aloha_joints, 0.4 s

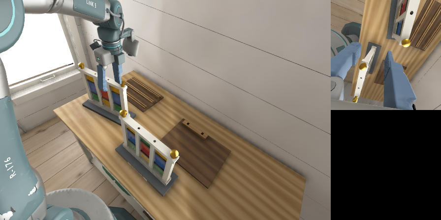R joints -26 16 99 0 65 118, 489 223 1085, 1 0 -100, 100 -4 1, 60. Torso joints 144. Base. Camera 141 -202 1500, 60 32 -73, 56 -82 11
[-0.454, 0.272, 1.720, -0.002, 1.133, 2.065, 0.66, 0.144, 0.000, 0.000, 0.000]

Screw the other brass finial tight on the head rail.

[-0.454, 0.263, 1.730, -0.002, 1.140, 2.065, 0.66, 0.144, 0.000, 0.000, 0.000]
